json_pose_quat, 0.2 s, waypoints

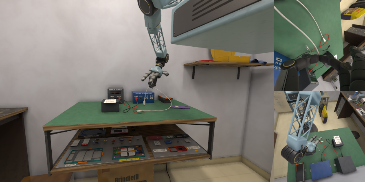R 771 -42 991, -18 51 -84, -62 60 50, 0, tips 0 -13 158, 30 102 173, 0 6 162, -30 102 173. Camera -81 423 1076, 92 -38 -12, -38 -92 1
{"arm": {"position": [0.771, -0.042, 0.991], "rotation": [0.010, -0.345, 0.895, 0.282], "gripper": 0.000, "thumb": [0.000, -0.013, 0.158], "index": [0.030, 0.102, 0.173], "middle": [0.000, 0.006, 0.162], "ring": [-0.030, 0.102, 0.173]}}

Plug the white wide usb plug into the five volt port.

{"arm": {"position": [0.774, -0.047, 0.986], "rotation": [0.005, -0.294, 0.896, 0.333], "thumb": [0.000, -0.010, 0.156], "middle": [0.000, -0.001, 0.158]}}
